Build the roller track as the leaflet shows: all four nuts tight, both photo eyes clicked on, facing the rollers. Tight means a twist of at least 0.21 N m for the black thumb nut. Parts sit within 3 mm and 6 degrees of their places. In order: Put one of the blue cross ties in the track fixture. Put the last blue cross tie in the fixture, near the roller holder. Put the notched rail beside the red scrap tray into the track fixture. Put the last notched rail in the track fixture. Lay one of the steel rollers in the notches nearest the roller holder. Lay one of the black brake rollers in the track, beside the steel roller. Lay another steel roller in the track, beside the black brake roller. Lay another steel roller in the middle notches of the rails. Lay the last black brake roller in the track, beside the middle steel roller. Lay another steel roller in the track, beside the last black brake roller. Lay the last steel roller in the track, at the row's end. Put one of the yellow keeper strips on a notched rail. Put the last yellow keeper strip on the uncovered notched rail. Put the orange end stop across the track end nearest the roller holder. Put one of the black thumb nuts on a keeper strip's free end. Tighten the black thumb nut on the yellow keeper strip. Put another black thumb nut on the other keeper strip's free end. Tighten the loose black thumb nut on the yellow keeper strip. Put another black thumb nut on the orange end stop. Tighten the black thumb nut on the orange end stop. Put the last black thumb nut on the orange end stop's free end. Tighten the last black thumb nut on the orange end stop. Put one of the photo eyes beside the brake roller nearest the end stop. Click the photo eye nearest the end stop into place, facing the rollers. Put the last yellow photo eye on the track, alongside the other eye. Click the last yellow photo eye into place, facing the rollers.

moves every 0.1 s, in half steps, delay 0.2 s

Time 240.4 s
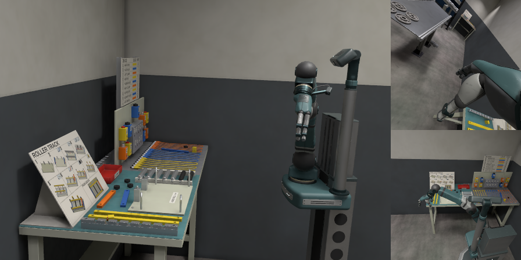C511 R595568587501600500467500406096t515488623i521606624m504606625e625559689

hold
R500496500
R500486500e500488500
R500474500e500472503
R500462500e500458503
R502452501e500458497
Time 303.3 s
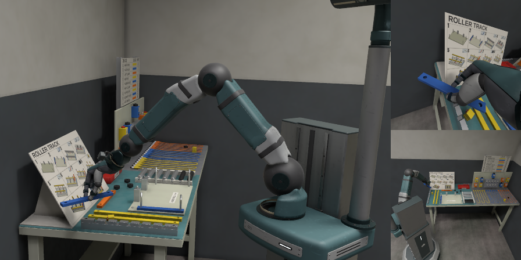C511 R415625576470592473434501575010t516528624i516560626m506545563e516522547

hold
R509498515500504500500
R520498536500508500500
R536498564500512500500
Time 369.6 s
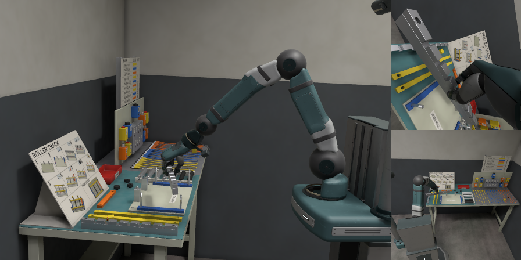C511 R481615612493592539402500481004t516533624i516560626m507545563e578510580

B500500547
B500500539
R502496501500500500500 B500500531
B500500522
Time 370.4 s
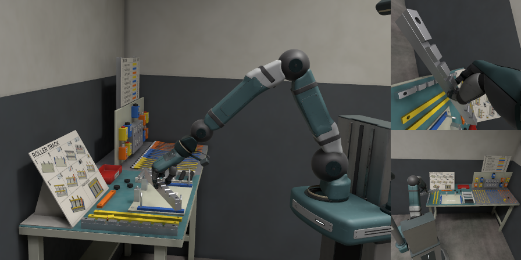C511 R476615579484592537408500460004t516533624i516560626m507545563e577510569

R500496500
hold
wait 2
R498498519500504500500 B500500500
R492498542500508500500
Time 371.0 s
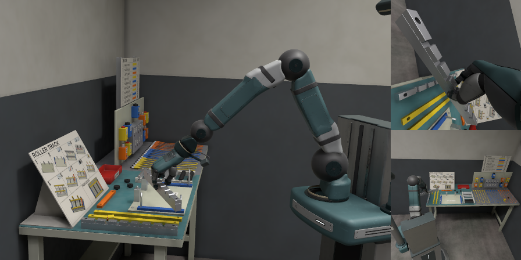C511 R476615578484592537409500460004t516533624i516560626m507545563e577510569

R484500574500514500500
R478500598500520500500
R476502614500522500500
R475502618500522500500
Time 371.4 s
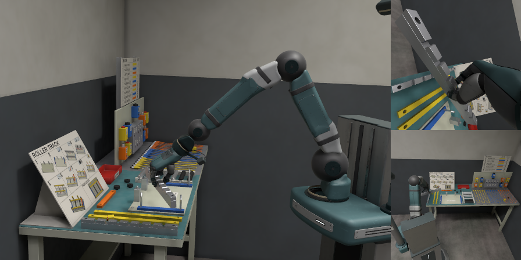C511 R473616589487592538406501466004t516533624i516560626m507545563e575511571

R476500619502520501500
R476500619502520501500
R478500621502520501500
R476500619500518500500
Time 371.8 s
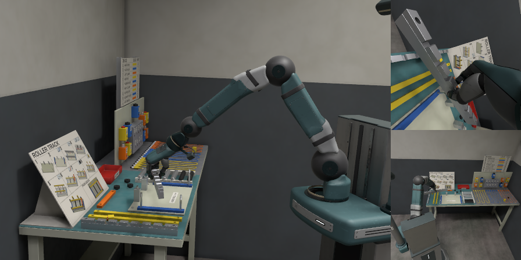C511 R468617612493592539402501481004t516533624i516560626m507545563e569515578

R476500619500518500500
R476500619502516501500
R477500618502516501500
R477500618502516501500
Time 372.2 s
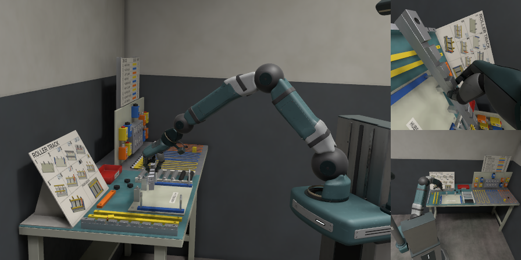C511 R463618635499592539400501494004t516533624i516560626m507545563e563522588

R478504613502514501500
R481512600502512501500
R489526565
R495534529
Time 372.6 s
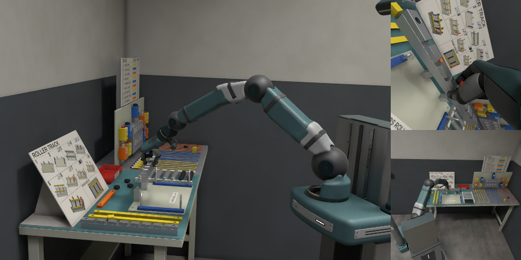C511 R458619659503592539400501504004t516533624i516560626m507545563e556532598

R499524504502500501500
hold
Rt501517494
hold
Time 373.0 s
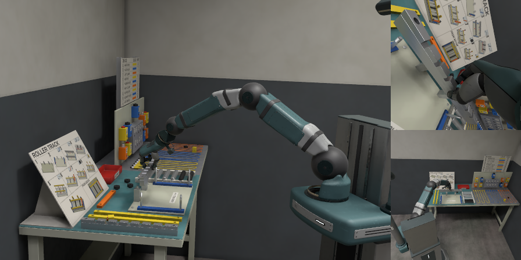C511 R457625665503592539400501506004t516533624i516560626m507545563e553539603

hold
R500498500
R500500500500500503500
R501506498502502504500
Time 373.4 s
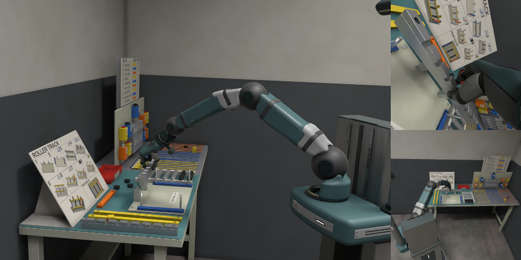C511 R457625665503592540400501506004t516533624i516560626m507545563e553539603

R501510498502502504500
R503512500502502504500
R503512500502502504500
R501510498
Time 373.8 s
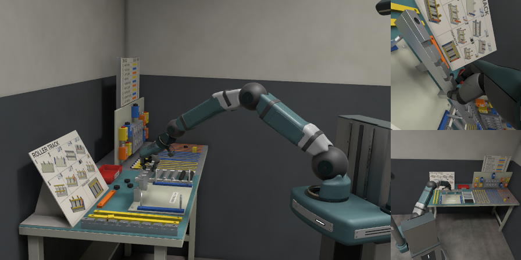C511 R457627665501592540400498507004t516533624i516560626m507545563e553539603

R501510498500502503500
R501508498
R501508498
R500502500
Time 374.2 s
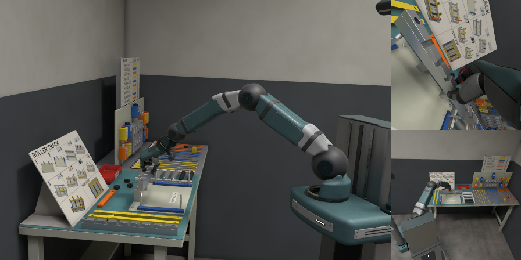C511 R457630665500591541400496508004t516533624i516560626m507545563e552540603

R500500500
hold
hold
R501496498
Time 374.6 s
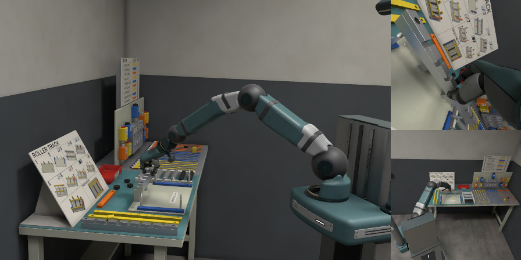C511 R457632665500591541400496508004t516533624i516560626m507545563e552541604

hold
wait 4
R501494498
hold
hold
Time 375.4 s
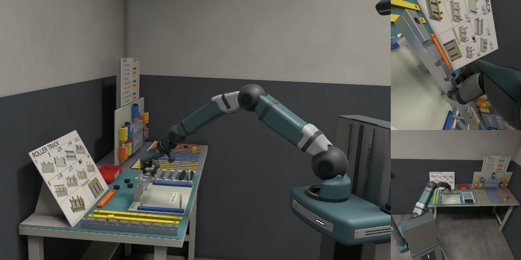C511 R457632665499591541400496508004t516533624i516560626m507545563e552541604

hold
R501498498
R501500498502500501500t502517494
R501504498
R501506498
R501506498
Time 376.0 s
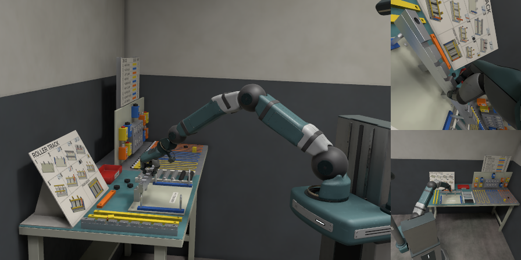C511 R457632665499591541400495508005t516533624i516560626m507545563e552541604

R500502500
hold
hold
hold
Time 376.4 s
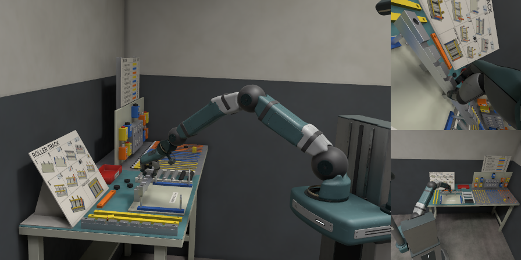C511 R457634665499591541400495508005t516533624i516560626m507545563e552541604

R501506498
R501516498498500499500
R500534500500500497500
R499546502498500496500
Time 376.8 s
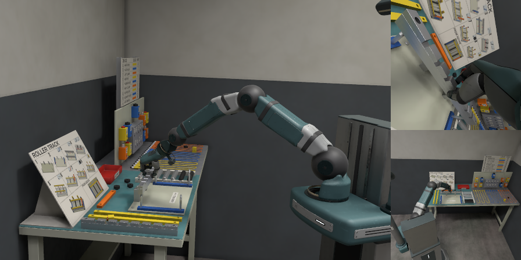C511 R457634665499591541400495508005t516533624i516560626m507545563e551542604

R500550500
R500546500500500497500
R500528500
R501514498
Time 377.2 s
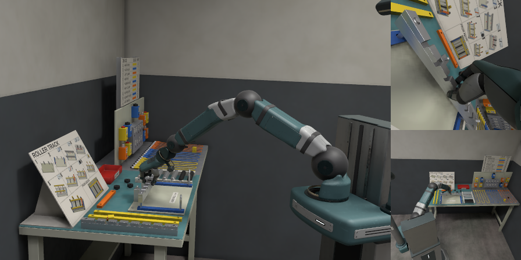C511 R457644665501592540400498508005t516533624i516560626m507545563e549547606

R501504498500500500500
hold
hold
hold
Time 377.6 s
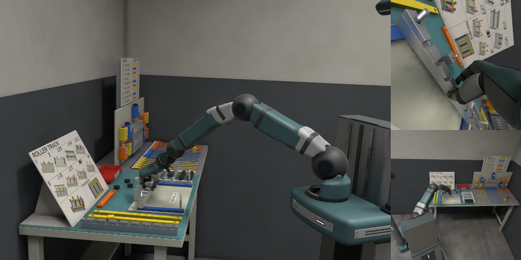C511 R457648665501592540400498508005t516533624i516560626m507545563e548550606

hold
R500500500t501509497i501491497
Rt501500500i500499500
Rt500498500i500502500
Rt500497500i500504500
Rt500496500i500506500m500500502
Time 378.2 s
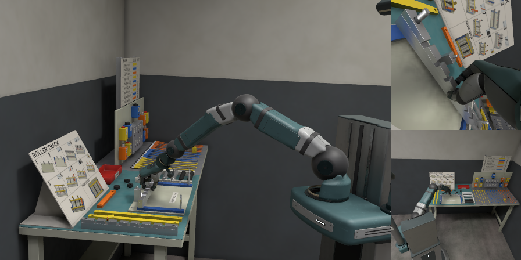C511 R457648665501592540400498508006t516532624i516560626m507545563e547550606

Rt499495500i499505500m500497504
Rt499498500m500499507
Rm500499507
Rm500500502
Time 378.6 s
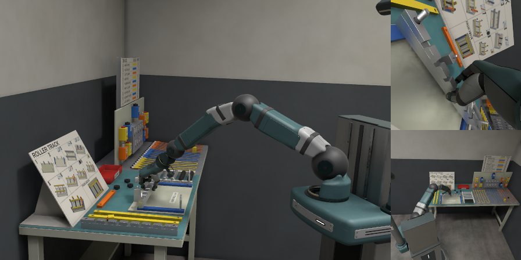C511 R457648665501592540400498508013t516527624i516566626m507544565e547550606

Rm499501504
R500496500m500500502
R500488500m500500502
R500472500m500501502
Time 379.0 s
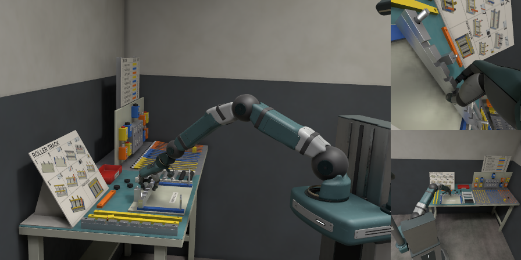C511 R457648665501592540400498508014t515527624i515567626m507543571e547550606

R501456498
R501436498
R500416500
R500416500
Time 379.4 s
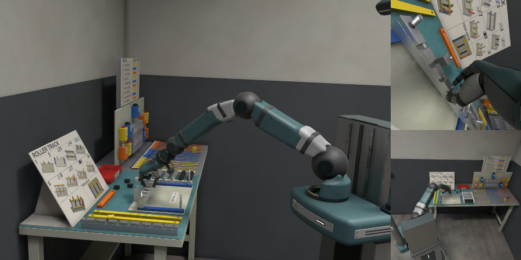C511 R457643665501592540400498508014t515527624i515568626m506544574e549547606

R500430500
R500458500
R499480502
hold
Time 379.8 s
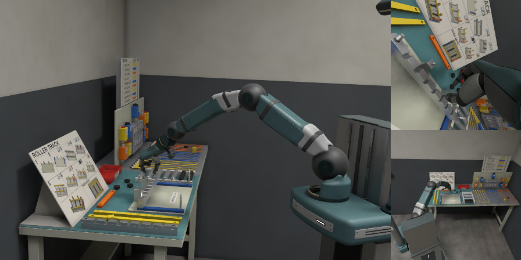C511 R457628665501592540400498508014t515527624i515568626m506544574e553540603

hold
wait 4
R500502500
hold
hold
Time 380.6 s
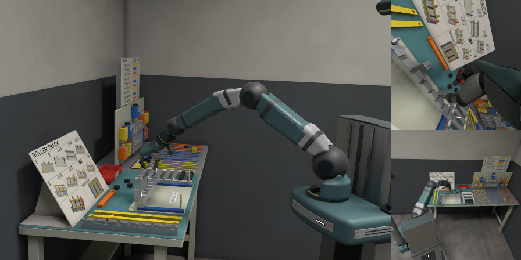C511 R457625665501592540400498508014t515527624i515568626m506544574e553539603

hold
B500500502
B500500506
B500500513
B500500520
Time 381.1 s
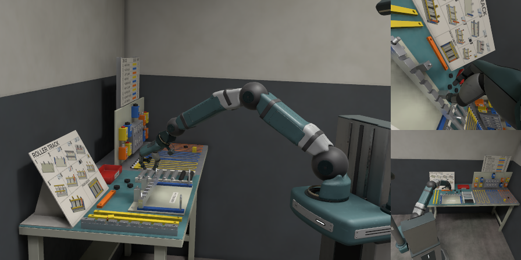C511 R457625664501592540400498508014t515527624i515568626m506544574e553539603

B500500528
R500500497 B500500534
B500500541
B500500547
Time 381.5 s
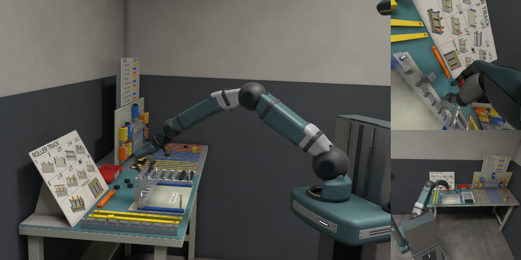C511 R451625654499592540400498501014t515527624i515568626m506544574e551539599

R498498499 B500500553
B500500558
B500500564
B500500569
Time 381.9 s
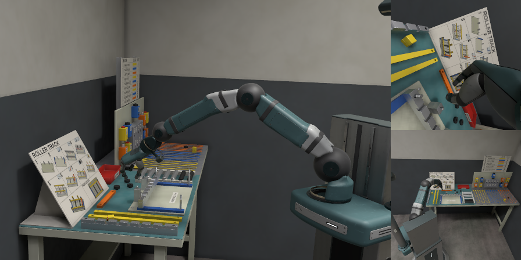C511 R441625628493592539401498488014t515527624i515568626m506544574e548539589

R501500498 B500500573
B500500577
B500500582
B500500584
